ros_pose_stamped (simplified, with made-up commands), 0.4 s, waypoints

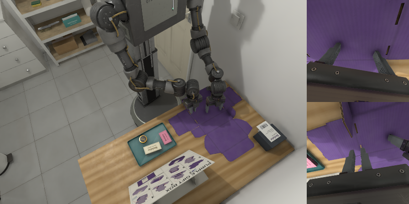R 466 -24 828, 21 -3 -98, 16 99 0, 15. L 529 125 757, 20 -10 -98, 45 89 0, 84. Base. Camera 778 -505 1851, -44 27 -86, 61 79 -6
right_pose: {position: {x: 0.4664, y: -0.0240, z: 0.8282}, orientation: {x: 0.081, y: 0.991, z: -0.006, w: 0.106}}
right_gripper: {position: 0.0155}
left_pose: {position: {x: 0.5289, y: 0.1248, z: 0.7565}, orientation: {x: 0.228, y: 0.967, z: -0.025, w: 0.108}}
left_gripper: {position: 0.0843}
base: {forward: 0.0000, left: 0.0000, turn_left: 0.000}

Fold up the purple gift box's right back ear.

right_pose: {position: {x: 0.5210, y: -0.0805, z: 0.8265}, orientation: {x: 0.079, y: 0.975, z: -0.016, w: 0.206}}
right_gripper: {position: 0.0095}
left_pose: {position: {x: 0.5251, y: 0.1253, z: 0.7456}, orientation: {x: 0.232, y: 0.967, z: -0.024, w: 0.103}}
left_gripper: {position: 0.0844}
